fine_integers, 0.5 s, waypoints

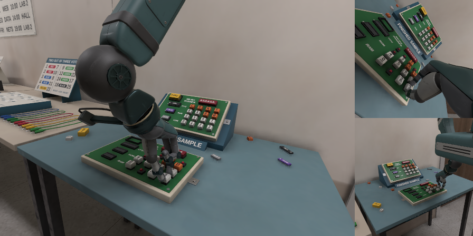R 334 -63 50, 1 -20 -98, 100 2 0, 5, tips 15 32 124, 16 60 125, 7 44 73. Base. Camera 63 -249 272, 82 50 -29, 53 -85 5
33389,-6290,4968,20890,21373,-2115,501,1540,3213,12417,1561,6033,12537,662,4396,7284,0,0,0

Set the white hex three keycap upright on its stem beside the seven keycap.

33376,-6279,4969,20903,21337,-2157,2221,1528,2203,12420,1580,7586,12481,662,4397,7384,-12,0,11
